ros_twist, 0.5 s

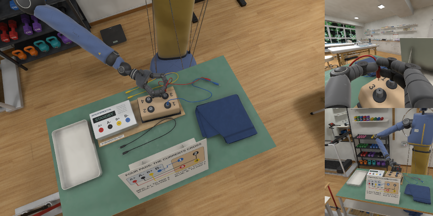R 660 -141 195, 55 83 -2, 83 -55 -6, 0, tips 0 -13 158, 15 2 159, -15 13 161. Base. Camera 1032 -166 1047, -30 0 -95, 9 100 -3

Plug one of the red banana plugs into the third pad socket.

twist: {linear: {x: 0.006, y: -0.007, z: -0.034}, angular: {x: 0.02, y: 0.02, z: -0.01}}
gripper: {position: 0.000}
thumb: {thumb_x: 0.000, thumb_y: -0.007, thumb_z: 0.006}
index: {index_x: 0.000, index_y: 0.005, index_z: 0.004}
middle: {middle_x: 0.000, middle_y: 0.008, middle_z: 0.006}
cmd_vel: {linear: {x: 0.000, y: 0.000}, angular: {z: 0.000}}
